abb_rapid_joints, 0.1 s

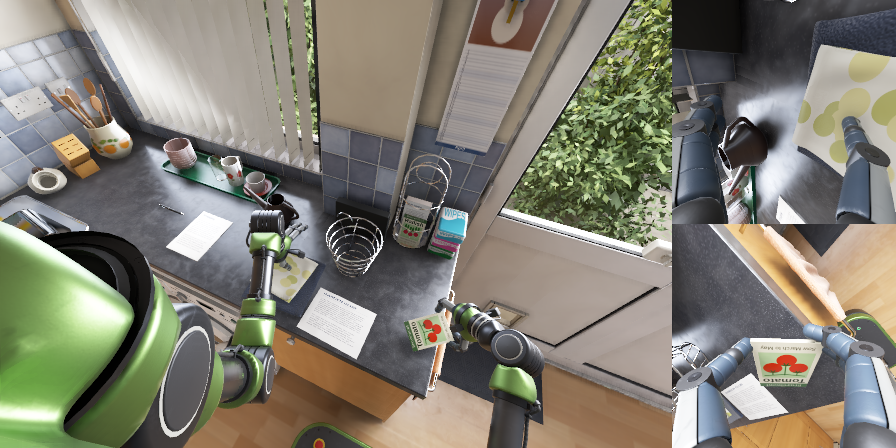R joints -1 -7 111 45 -63 125, 513 -115 76, 25 23 -94, -62 -71 -33, 64, tips 0 -42 145, 12 29 145, -12 49 146. L joints 24 8 99 1 -106 -24, 565 398 80, 66 0 -75, -75 0 -66, 126, tips 0 75 145, 12 -74 147, -12 -74 147. Torso joints 771. Camera 104 34 857, 59 28 -76, 42 -91 0
T_ROB_R: MoveAbsJ [-0.8,-7.2,110.8,44.8,-62.6,125.0], vmax, fine, tool0;
T_ROB_R: g_MoveTo 64.0;
T_ROB_R: Set_thumb [0.0,-42.2,145.1];
T_ROB_R: Set_index [11.5,28.9,145.5];
T_ROB_R: Set_middle [-11.5,48.9,146.2];
T_ROB_L: MoveAbsJ [24.4,7.9,99.4,0.6,-106.0,-24.1], vmax, fine, tool0;
T_ROB_L: g_MoveTo 126.1;
T_ROB_L: Set_thumb [0.0,75.4,145.4];
T_ROB_L: Set_index [11.5,-74.1,146.5];
T_ROB_L: Set_middle [-11.5,-74.1,146.5];
Set_torso [770.8];

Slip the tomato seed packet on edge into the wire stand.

T_ROB_R: MoveAbsJ [-1.4,-8.4,110.7,57.4,-59.2,101.3], vmax, fine, tool0;
T_ROB_R: g_MoveTo 49.4;
T_ROB_R: Set_thumb [0.0,-33.1,144.1];
T_ROB_R: Set_index [11.5,29.4,145.5];
T_ROB_R: Set_middle [-11.5,33.9,146.2];
T_ROB_L: Set_thumb [0.0,75.2,145.4];
